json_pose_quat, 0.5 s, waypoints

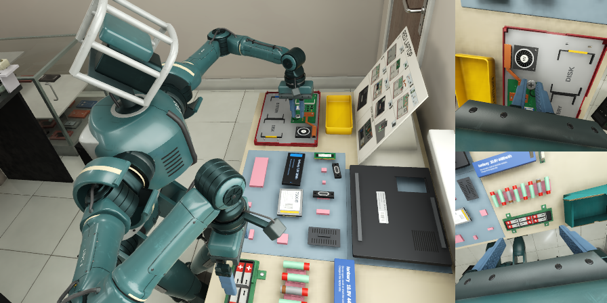R 351 -325 254, -1 0 -100, 0 -100 0, 110. L 405 393 61, 5 -6 -100, -99 11 -5, 18. Base. Camera 507 -690 866, -26 71 -66, 97 21 -15
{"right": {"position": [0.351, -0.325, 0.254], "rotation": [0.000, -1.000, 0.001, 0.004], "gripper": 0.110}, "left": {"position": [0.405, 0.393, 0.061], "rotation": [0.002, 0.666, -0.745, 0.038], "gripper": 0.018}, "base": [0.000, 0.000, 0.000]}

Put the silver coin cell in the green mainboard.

{"left": {"position": [0.393, 0.430, 0.038], "rotation": [0.000, 0.583, -0.812, 0.000], "gripper": 0.014}}
